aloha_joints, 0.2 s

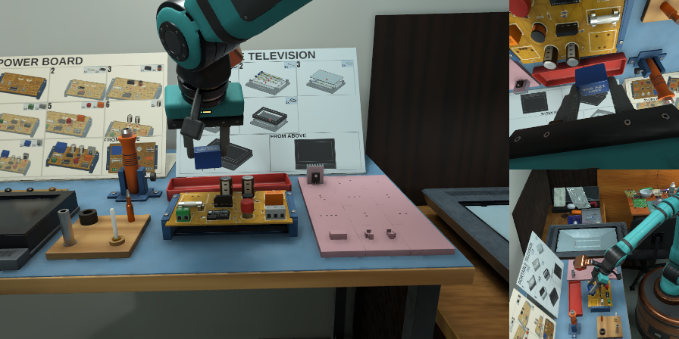R joints -31 -1 109 -22 45 42, 679 297 109, 55 1 -84, -2 100 0, 43. Camera 59 294 283, 94 -12 -33, -13 -99 -2
[-0.535, -0.012, 1.896, -0.393, 0.777, 0.727, 0.40]

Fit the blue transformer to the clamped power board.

[-0.598, 0.032, 1.907, -0.506, 0.811, 0.997, 0.31]
